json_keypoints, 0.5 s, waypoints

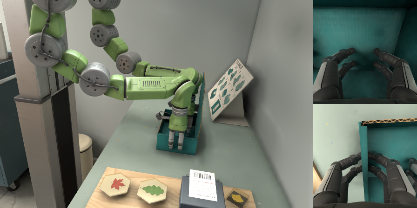R 467 -82 851, 1 -1 -100, 3 100 -1, 4, tips 19 -9 144, 18 11 143, -18 12 143, -18 -8 144. L 498 81 837, 0 -5 -100, 1 100 -5, 43, tips 19 28 145, 18 -31 147, -18 -31 147, -18 30 145. Base. Camera 468 -868 1381, -11 91 -41, 99 15 7
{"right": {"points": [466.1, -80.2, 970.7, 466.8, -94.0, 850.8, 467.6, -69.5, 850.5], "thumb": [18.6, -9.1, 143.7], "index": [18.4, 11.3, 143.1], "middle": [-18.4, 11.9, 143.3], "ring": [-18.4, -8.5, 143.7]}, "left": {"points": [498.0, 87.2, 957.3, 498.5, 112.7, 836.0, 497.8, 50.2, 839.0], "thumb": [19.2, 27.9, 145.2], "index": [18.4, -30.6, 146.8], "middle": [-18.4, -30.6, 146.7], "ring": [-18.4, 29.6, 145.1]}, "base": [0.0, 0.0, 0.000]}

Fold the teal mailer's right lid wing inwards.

{"right": {"points": [465.8, -80.3, 969.7, 464.9, -96.6, 850.0, 465.8, -67.6, 849.5], "thumb": [18.5, -12.1, 143.9], "index": [18.4, 13.7, 143.4], "middle": [-18.4, 14.1, 143.6], "ring": [-18.4, -11.3, 144.3]}, "left": {"points": [498.3, 89.0, 944.2, 498.5, 114.6, 822.0, 497.3, 46.3, 826.9], "thumb": [17.2, 34.1, 148.5], "index": [18.4, -30.8, 146.7], "middle": [-18.4, -30.7, 146.6], "ring": [-18.4, 31.6, 148.1]}, "base": [-0.1, -0.1, 0.000]}
